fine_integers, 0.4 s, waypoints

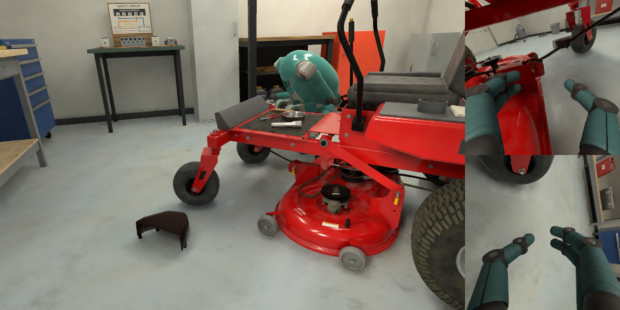R 402 -125 290, 75 35 -57, 64 -15 75, 25, tips 0 -22 145, 12 20 146, -12 20 146. L 295 529 237, 75 65 -15, 60 -75 -27, 70, tips 0 44 145, 12 -43 145, -12 -43 145. Base. Camera 1206 2274 947, -22 -90 -37, -97 24 -3
40234,-12482,28961,17742,17982,12474,2459,0,-2155,14518,1152,2009,14607,-1152,2019,14639,29478,52892,23730,-19584,-4411,-15150,7006,0,4432,14488,1152,-4258,14527,-1151,-4310,14493,0,0,0

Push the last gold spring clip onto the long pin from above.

40234,-12480,28960,17744,17982,12472,2459,0,-2155,14518,1151,2009,14607,-1152,2019,14639,23985,46416,21861,-19372,-4322,-15538,6989,0,4360,14380,1152,-4253,14555,-1151,-4345,14504,8,-17,1
